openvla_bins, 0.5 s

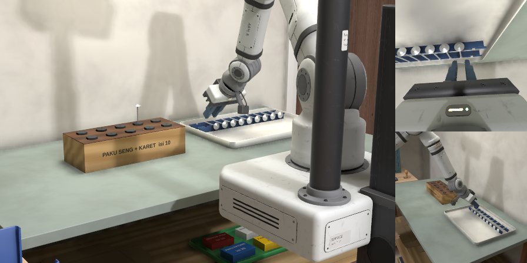R 39 -54 1941, -40 54 74, -82 15 -55, 18. Base. Camera 506, 0 -97 -26

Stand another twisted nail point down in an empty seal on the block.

128 147 133 128 128 128 42 128 128 128
